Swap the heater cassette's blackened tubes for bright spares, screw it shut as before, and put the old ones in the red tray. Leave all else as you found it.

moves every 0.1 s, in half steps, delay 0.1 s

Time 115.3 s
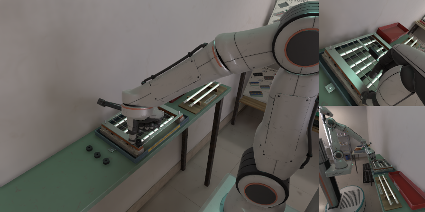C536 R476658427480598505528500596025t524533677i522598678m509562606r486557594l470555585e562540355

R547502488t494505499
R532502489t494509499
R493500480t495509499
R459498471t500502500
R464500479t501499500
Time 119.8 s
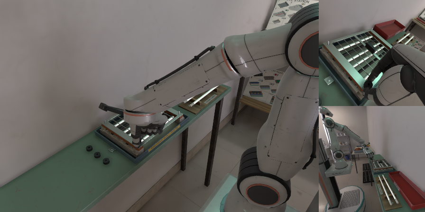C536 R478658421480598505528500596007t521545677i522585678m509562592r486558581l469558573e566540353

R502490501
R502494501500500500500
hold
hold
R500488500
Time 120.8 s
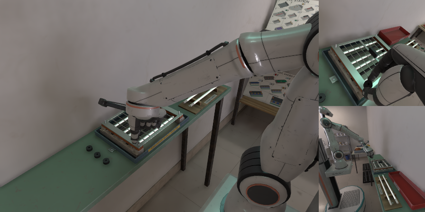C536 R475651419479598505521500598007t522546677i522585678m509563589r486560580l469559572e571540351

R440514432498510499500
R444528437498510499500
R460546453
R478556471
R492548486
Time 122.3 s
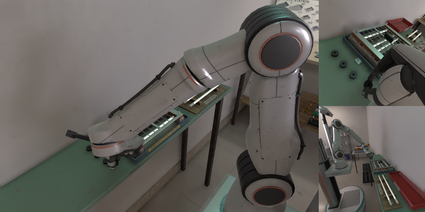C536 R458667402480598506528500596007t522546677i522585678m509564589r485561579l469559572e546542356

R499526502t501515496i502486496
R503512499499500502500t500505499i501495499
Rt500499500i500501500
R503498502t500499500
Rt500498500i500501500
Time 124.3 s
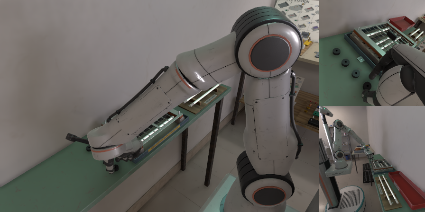C536 R457669402480598506528500596017t522540676i522594678m509562605r486557594l470556584e544542356

R502428501
R502430501
R502444501
R502462501
R502484501
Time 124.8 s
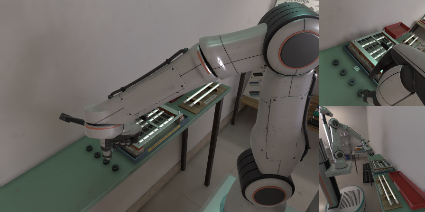C536 R457652402480598505529501596017t522540676i522594678m509562605r486557594l470556585e554540355

hold
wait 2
R502498501
Rt500494502i500508502m500500506
Rt499478503i500525503m498505529
Rt500459502i504540502m497535560
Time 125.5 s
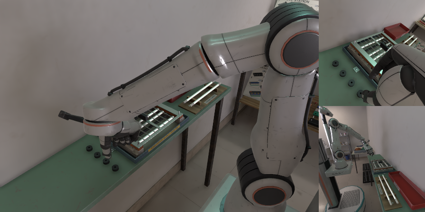C536 R457651402480598505529501596022t521536678i522599679m509561609r486557594l470556585e555540355

Rt500454497i509543497m497568564
Rt501465495i506527496m502580541
Ri508515497
Rm503526500
Rm501508499
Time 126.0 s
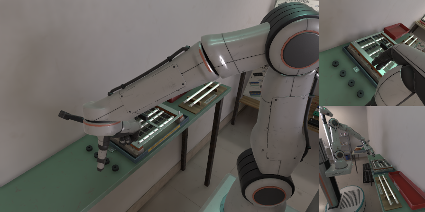C536 R457651402480598505529501596136t522485675i531647677m509644678r486557594l470556585e555540355

hold
hold
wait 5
R505498512500502500500t500508502i500494501m500497500
R510500527499506497500t500514502i500488501m500491500
R519500546498510496500t500517501i500486501m500487500
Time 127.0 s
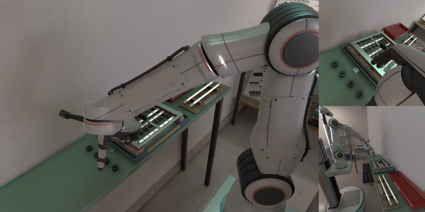C536 R457650404480598506530501595136t522488676i533644678m509647678r486557594l470556585e555540355

R525500561497512494500t499512500i500488500m500487500
R527498569497514494500t499510500i500489500m500487501
R527498572499516495500t499511500i500489500m500488500
R530500571499516495500t500513500i500488500m500488500
R527500569499514495500t500511500i500489500m500488500
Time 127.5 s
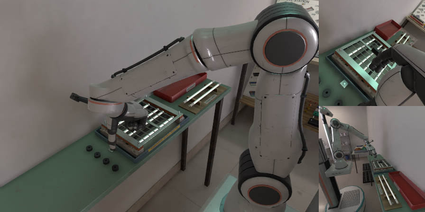C536 R464651421486599504541502591095t521509677i533624678m509627678r486557594l470556585e552541358

R528498570498514492500t500510500i500489500m500488500
R527498572498516492500t500509500i500488500m500488500
R527500572500516493500t500509500i500488500m500488500
R527500569500514493500t500509500i500488500m500488500
R529500568500514493500t500509500i500487500m500488500
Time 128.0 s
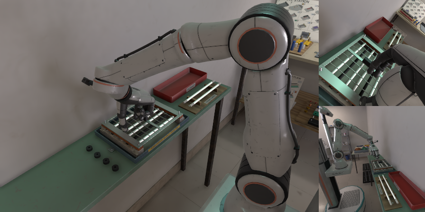C536 R471651440493600502554502584061t521524677i533606678m509608678r486557594l470556585e545542363

R528498570499516495500t500510500i500489500m500488500
R528500570499516495500t500510500i500494500m500495500
R526500566500514493500t500509500i500497500m500495500
R520500549499510495500t501503499i500497499m500497499r500500499
R513498533500506496500t500501500i500499500m500498500r499500500
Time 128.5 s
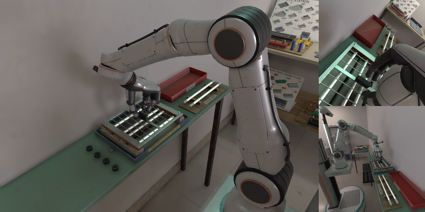C536 R479651458499600500565501576035t521538677i533594678m509595678r486557594l470556585e538545372

R509498517t500503499i500498499m500498499r500500499
Rt501510498i500496499m500496499r500501497l500500497
Rt500502500i500499500m500499500r500500501l501500500
Rt500505499i500498500m500497500r500500499l500500499
Rt499495501i500504501m500502501r500500502l500500502
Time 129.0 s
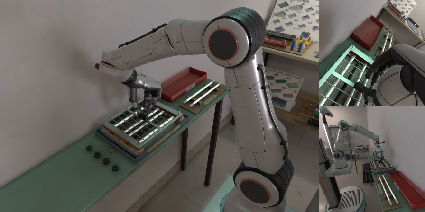C536 R480651461500600500566500575026t522543676i533590677m509591677r486557593l470555583e536547375

Rr500500501l500500501
hold
Ri500501500
hold
R501498498
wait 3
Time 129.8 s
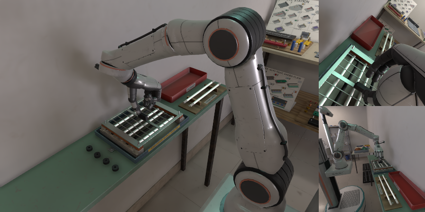C536 R480651461500600500566500575032t521540676i533593678m509593678r486557594l470555585e536547375

R502508497
R502516497
R502528497500502500500
R502534497
R504532498
R503522499
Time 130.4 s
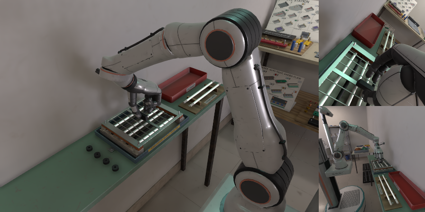C536 R480657460500600500567500575032t521540676i533593678m509593678r486557594l470555585e535548376

hold
hold
hold
Rt500504500i500495500m500495500
hold
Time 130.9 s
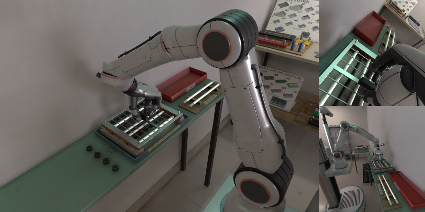C536 R480660460500600500567500575032t521540676i533593678m509593678r486557594l470555585e534548377

Rt500504500i500495500m500495500
Rt500503500i500495500m500495500
Rt500503500i500495500m500495500
Rt500503500i500495500m500495500
Rt500504500i500495500m500495500
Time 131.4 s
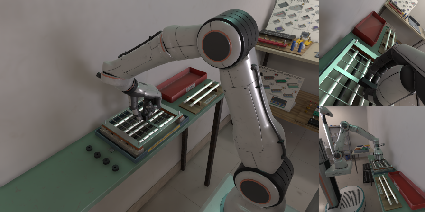C536 R480660460500600500567500575017t521545676i533585678m509584678r486557594l470555585e534548377

Ri500495500m500495500
Rt500504500i500495500m500495500
Rt500499500i500499500m500499500
R501500498t501509497i499496498m500496497r500500498l500500499
Rt502518494i498492496m499492495r500500496l501500496
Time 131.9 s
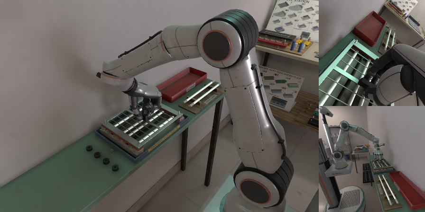C536 R480659460500600500567500575012t521547677i534580679m509580679r486557594l470555585e534548377

Rt503525491i498489495m499488494r500500496l501501496
Rt502523492i498489496r500500496l501501496
Rr500500496l501501496
Rr500500496
Rr500501496l501501497
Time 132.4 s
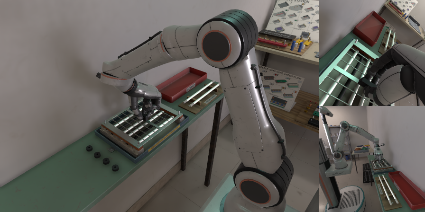C536 R480660460501600500566500575008t521550676i534579678m509579677r486557587l470557579e534548377

Rr500501496l500501497
hold
R503496499r499501496l500501497
R503494502503500499500
R503492502504500498500
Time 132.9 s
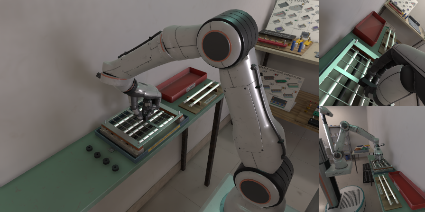C536 R480660460501600500567499575008t521550676i534579678m509579678r486558582l470558574e534548377

R501488498506500494500r500502498l500501498
R498484496509500493500
R497484494509500493500
R497486494506500494500
R499488495
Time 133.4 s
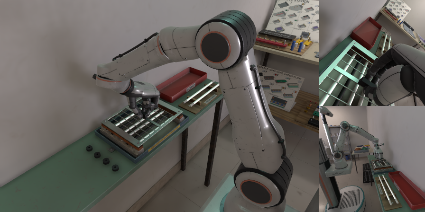C536 R479657460506600507566491574008t521550676i534579678m509580678r486560580l469559572e533548376

R500482496
R501470498
R501464498
R501466498
R501476498
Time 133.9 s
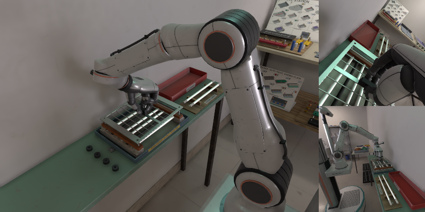C536 R479651460507600507566490574008t521550676i534579678m509579678r486560580l469559572e534547374

hold
hold
hold
hold
R498486496
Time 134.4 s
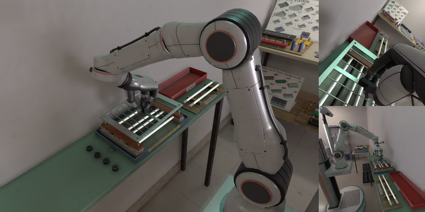C536 R479649460507600507566491574008t521550676i534579678m509579678r486560580l469559572e535547374

R491476488
R472478465
R451488441
R435496425499500502500
R429498419
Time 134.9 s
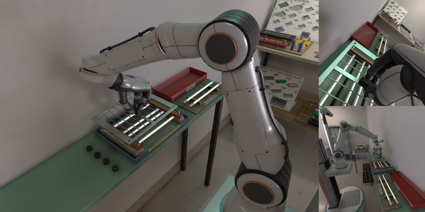C536 R471645450506600507566490574008t521550676i534579678m509579678r486560580l469559572e533547372

R428498418497500501500
R429498416
R427500415496500502500
R427500415
R427498415496500502500
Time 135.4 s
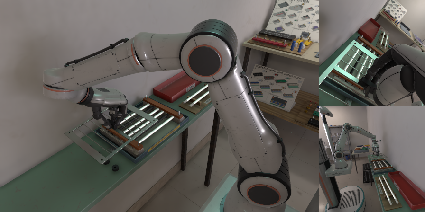C536 R451645428506600507566491574008t521550676i534579678m509579678r486560580l469559572e523550368

R429498416
R426498417496498502500
R426498417
R427498415496500502500
R430500417496500502500
